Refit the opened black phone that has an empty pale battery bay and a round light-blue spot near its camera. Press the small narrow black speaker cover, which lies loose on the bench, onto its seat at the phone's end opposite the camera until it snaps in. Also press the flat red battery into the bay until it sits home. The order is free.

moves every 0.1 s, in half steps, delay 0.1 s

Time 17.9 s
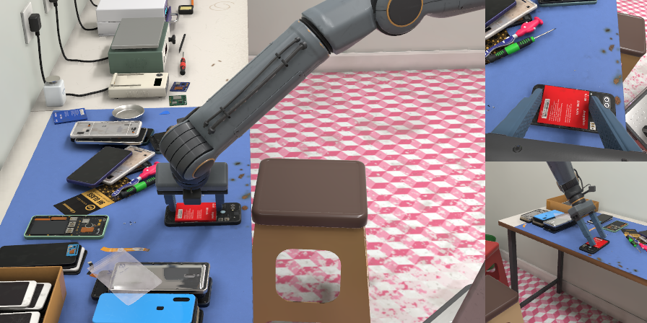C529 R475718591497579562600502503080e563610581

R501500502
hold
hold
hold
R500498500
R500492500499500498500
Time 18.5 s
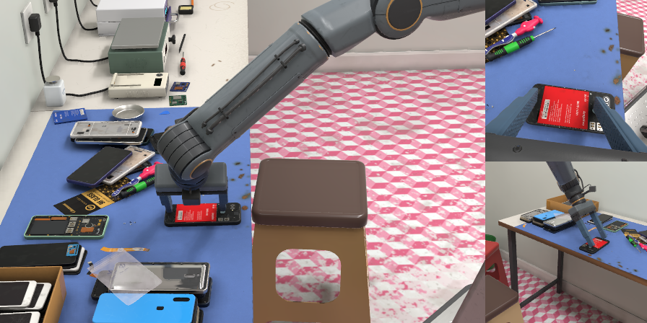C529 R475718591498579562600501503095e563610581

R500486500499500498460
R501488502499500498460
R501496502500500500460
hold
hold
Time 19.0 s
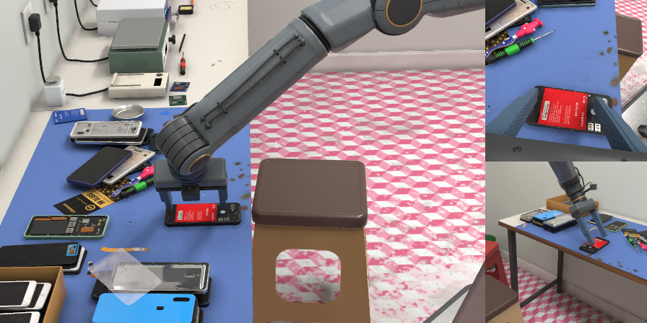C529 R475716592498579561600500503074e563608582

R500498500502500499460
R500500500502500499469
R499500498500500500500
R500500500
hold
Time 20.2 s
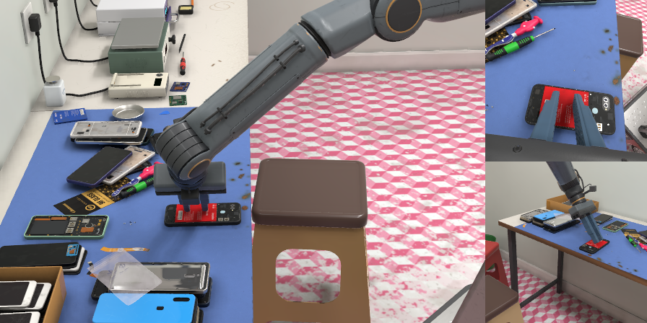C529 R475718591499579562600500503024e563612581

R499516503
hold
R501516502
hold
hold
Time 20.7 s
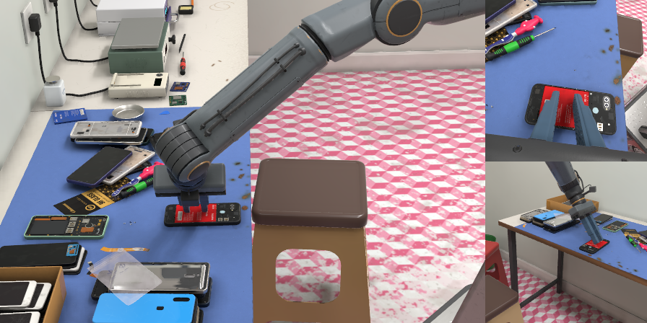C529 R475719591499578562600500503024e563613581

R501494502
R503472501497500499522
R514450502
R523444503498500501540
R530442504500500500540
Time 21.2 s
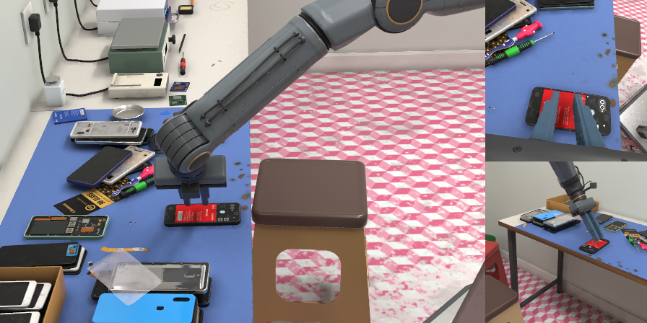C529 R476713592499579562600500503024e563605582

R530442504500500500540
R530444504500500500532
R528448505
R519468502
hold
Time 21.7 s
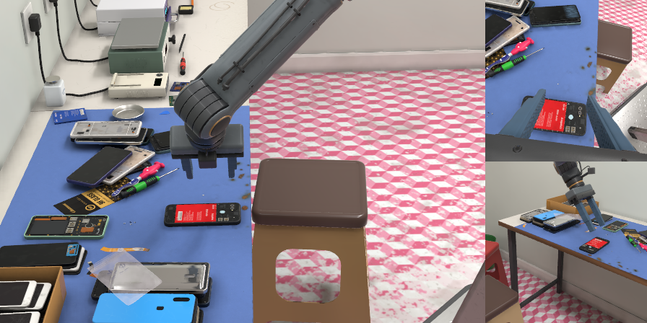C529 R484698593498579561600501503080e567582582

hold
hold
R500498500
hold
hold
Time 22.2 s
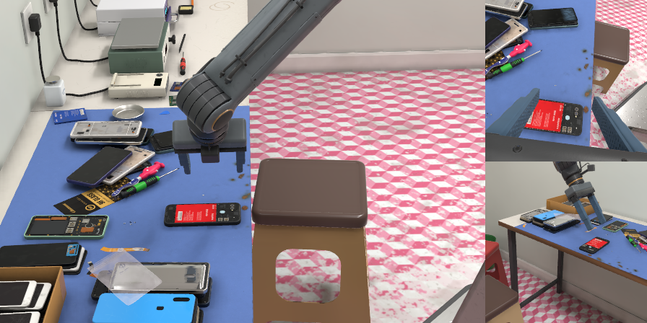C529 R485697593498579561600500503090e567581582

hold
hold
hold
hold
hold
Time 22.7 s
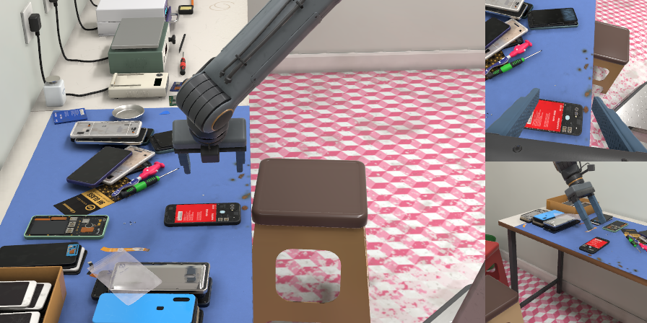C529 R485697593498579561600500503090e567581582

hold
hold
hold
hold
hold
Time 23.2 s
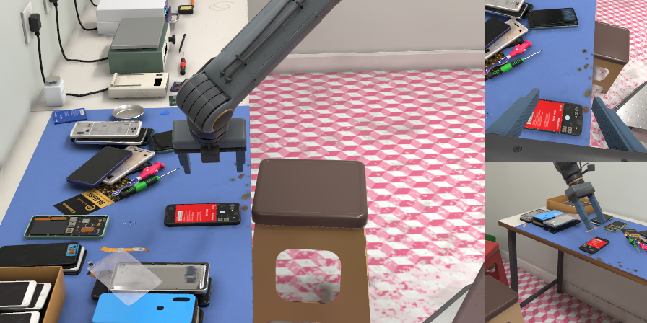C529 R485697593498579561600500503090e567581582

done
